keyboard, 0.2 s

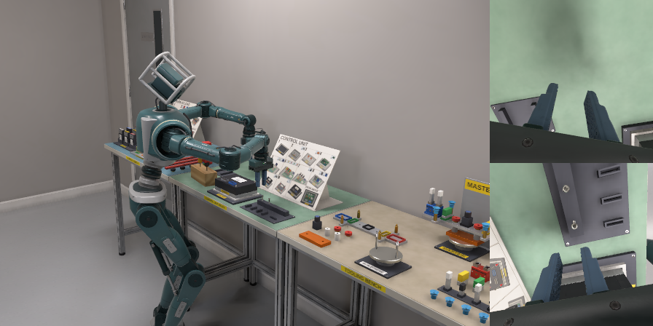R 73 778 2308, 0 100 0, -80 0 -60, 25. L 23 776 2749, 1 100 -1, 22 -1 -98, 35. Base. Camera 880, 0 28 96, 100 0 0

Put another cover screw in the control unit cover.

R> d5 f6 s21
